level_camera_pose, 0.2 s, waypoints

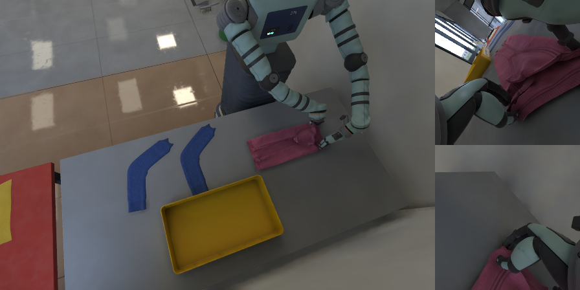R 586 985 557, -9 100 -3, 96 10 28, 20, tips 13 26 103, 17 57 104, 3 60 104. L 615 977 417, -1 99 -15, 92 7 38, 18, tips 13 -27 103, 18 -56 104, 4 -59 104. Base. Camera 998, 4 92 39, 100 -4 0
R646746389491600497596510528020t500500500i500500500m500500500 L654744354499599485592507538018t500500500i500500500m500500500 B500500500

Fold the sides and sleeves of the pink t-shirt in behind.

R646747389490599497596510528000t503523491i500483495m500490497 L654744354499599485592507538000t503478491i499515495m500510497
